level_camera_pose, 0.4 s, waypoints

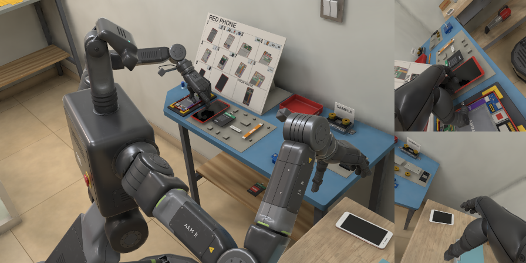R 237 746 754, 0 100 0, 89 0 46, 96, tips 15 -12 123, 21 106 124, 4 106 125, -13 107 122, -28 104 102. L -104 977 1456, 6 100 -3, -68 6 73, 37, tips 14 -12 113, 15 -84 116, 6 -44 74, -10 -40 66, -21 -39 60. Base. Camera 993, -7 60 79, 99 12 0
R559686438500600500589500546096t500500500i500500500m500500500r500500500l500500500 L474744614506600497432506573037t500500500i500500500m500500500r500500500l500500500 B500500500

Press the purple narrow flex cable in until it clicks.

R560686439500600500589500546096 L475743613506600494433508574025t503489498i502513498m500500498r500500498l500500498 B500500499
